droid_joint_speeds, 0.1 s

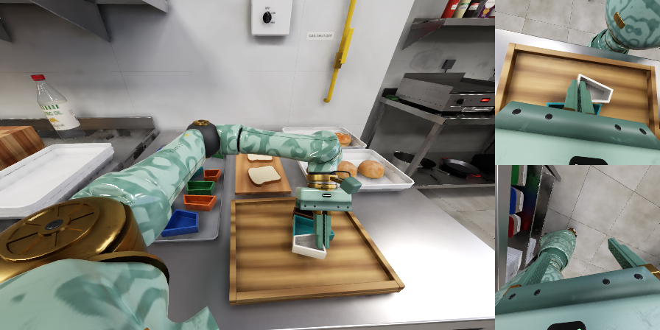R joints 170 72 -129 128 -104 125 -172, 348 -329 1087, 0 0 -100, -1 -100 0, 110. L joints 98 46 -89 100 154 -99 130, 438 138 938, -41 -45 -79, -75 66 2, 3. Torso joints 249. Base. Head 50 34. Camera 161 68 1302, 53 64 -56, 77 -64 0

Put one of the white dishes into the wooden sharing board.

[0.01, 0.00, 0.00, 0.01, 0.00, 0.01, 0.00, 0.00, -0.05, 0.00, 0.00, 0.00, -0.06, 0.04, -0.03, 1.00, 0.000, 0.000, 0.000, 0.00, 0.00, 0.00]
